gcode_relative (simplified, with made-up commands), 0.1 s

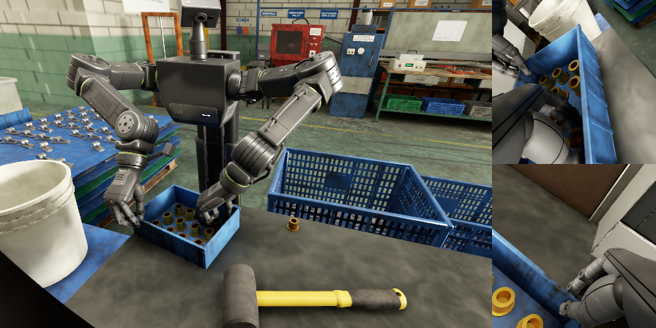R 609 110 52, 1 18 -98, 100 -6 0, 0, tips 12 32 105, 17 44 106, 3 44 104, -11 41 103, -23 41 92. L 527 261 25, -2 9 -100, -26 96 9, 25, tips 13 -21 104, 20 -58 105, 5 -58 105, -8 -35 47, -18 -36 42. Camera 940 448 424, -84 -24 -48, -29 96 3

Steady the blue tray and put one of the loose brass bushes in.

T2 G91 G1 X0.3 Y1.6 Z14.2 A0.0 B0.0 C0.0 S29.8
T2 M100 (thumb) 0.0 1.5 0.0
T2 M100 (index) 0.2 -2.2 -0.2
T2 M100 (middle) 0.0 -2.1 -0.1
